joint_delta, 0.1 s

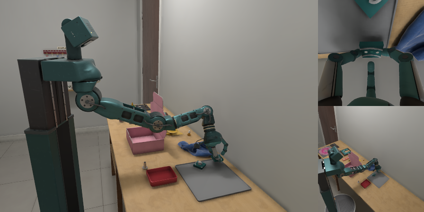R joints -15 61 45 -34 -100 -60, 726 105 861, 44 12 -89, 21 95 23, 40, tips 0 -34 152, 31 18 153, -13 8 147. Torso joints 542. Base. Camera 471 -874 1420, -7 95 -29, 100 8 2

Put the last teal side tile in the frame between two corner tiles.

R512458603516493429485t500516495i479488492m500500499 B500500500
